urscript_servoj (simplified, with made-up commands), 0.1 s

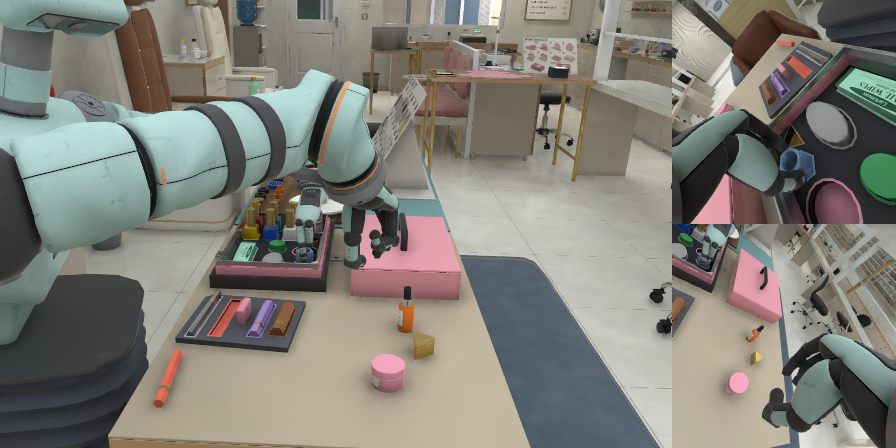R joints 95 102 -69 114 130 -66 12, 500 -299 192, 0 0 -100, 76 65 0, 11, tips 14 23 90, 15 56 92, 5 37 62. L joints 72 52 -49 99 130 -91 -21, 489 95 42, -1 3 -100, 25 97 3, 11, tips 13 -21 104, 13 -56 105, 4 -34 54. Torso joints 160. Base. Camera 331 -881 466, 20 91 -35, 98 -21 2
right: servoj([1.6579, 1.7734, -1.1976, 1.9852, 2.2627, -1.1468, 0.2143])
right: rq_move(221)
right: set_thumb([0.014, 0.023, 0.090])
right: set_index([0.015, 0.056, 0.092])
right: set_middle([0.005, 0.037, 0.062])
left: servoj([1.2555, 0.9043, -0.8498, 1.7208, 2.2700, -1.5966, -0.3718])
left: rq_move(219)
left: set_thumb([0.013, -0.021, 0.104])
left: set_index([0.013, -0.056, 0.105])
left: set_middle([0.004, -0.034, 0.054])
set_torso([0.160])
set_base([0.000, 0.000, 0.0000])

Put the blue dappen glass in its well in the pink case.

right: rq_move(222)
right: set_thumb([0.015, 0.023, 0.090])
left: servoj([1.2473, 0.8997, -0.8509, 1.7174, 2.2609, -1.5922, -0.3791])
left: rq_move(255)
left: set_thumb([0.014, -0.028, 0.102])
left: set_index([0.014, -0.049, 0.103])
set_base([0.000, 0.000, -0.0001])
